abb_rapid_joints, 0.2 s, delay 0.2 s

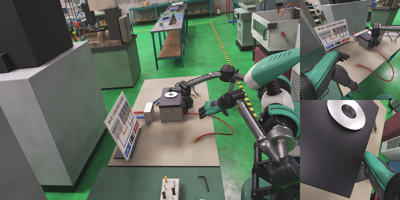R joints 121 16 -101 68 93 -100 131, 620 -66 52, -3 33 -94, 15 -93 -34, 10, tips 14 34 124, 23 59 126, 5 60 125, -10 43 56, -22 42 51. L joints 136 96 -70 128 118 -83 50, 370 250 263, -2 -51 -86, -100 4 0, 96, tips 15 12 123, 21 -106 124, 4 -106 125, -13 -107 122, -28 -104 102. Torso joints 140. Base. Camera 208 1246 880, 40 -80 -45, -91 -38 -14
T_ROB_R: MoveAbsJ [121.0,15.5,-101.4,67.6,92.8,-100.1,131.0], vmax, fine, tool0;
T_ROB_R: g_MoveTo 9.9;
T_ROB_R: Set_thumb [13.6,34.3,124.1];
T_ROB_R: Set_index [23.4,58.6,125.9];
T_ROB_R: Set_middle [5.3,59.8,124.9];
T_ROB_R: Set_ring [-9.9,42.9,55.9];
T_ROB_R: Set_little [-22.0,42.3,50.9];
T_ROB_L: MoveAbsJ [135.6,96.2,-69.7,127.9,118.3,-83.4,50.1], vmax, fine, tool0;
T_ROB_L: g_MoveTo 96.0;
T_ROB_L: Set_thumb [15.0,12.0,123.1];
T_ROB_L: Set_index [21.1,-105.7,124.2];
T_ROB_L: Set_middle [4.0,-106.2,125.3];
T_ROB_L: Set_ring [-12.5,-106.9,121.5];
T_ROB_L: Set_little [-28.1,-104.4,102.2];
Set_torso [139.9];
Set_base [0.0,0.0,0.0];

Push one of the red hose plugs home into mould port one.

T_ROB_R: MoveAbsJ [120.9,15.5,-101.4,67.5,92.8,-100.2,130.9], vmax, fine, tool0;
T_ROB_R: g_MoveTo 11.9;
T_ROB_R: Set_thumb [13.8,32.7,124.3];
T_ROB_R: Set_index [23.4,59.8,125.9];
T_ROB_R: Set_middle [5.4,61.1,125.0];
T_ROB_R: Set_ring [-10.1,43.2,55.8];
T_ROB_R: Set_little [-21.6,42.3,50.8];
Set_base [-0.2,-0.1,0.0];
